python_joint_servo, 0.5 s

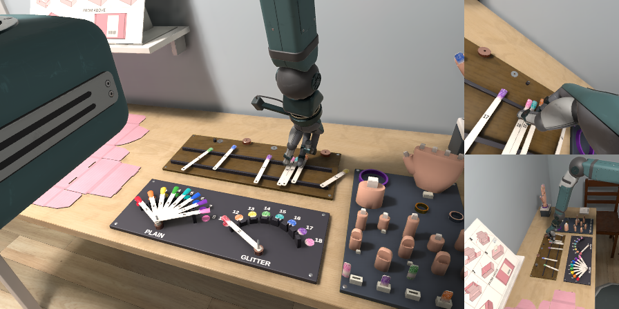R joints 20 77 88 -6 -3, 559 -167 827, -25 6 -97, 92 -29 -26, 0, tips 49 34 121, 21 45 120, 5 40 63. Torso joints 863. Base. Camera -45 -256 1273, 76 33 -56, 34 -93 -9
arm.servo_j([0.348, 1.336, 1.532, -0.110, -0.051])
arm.gripper.move(0.000)
arm.move_thumb(0.049, 0.034, 0.121)
arm.move_index(0.021, 0.045, 0.120)
arm.move_middle(0.005, 0.040, 0.063)
torso.move(0.863)
base.move(0.000, 0.000, 0.000)

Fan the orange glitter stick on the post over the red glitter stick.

arm.servo_j([0.386, 1.348, 1.425, 0.198, -0.098])
arm.move_thumb(0.049, 0.033, 0.121)
arm.move_index(0.020, 0.044, 0.117)
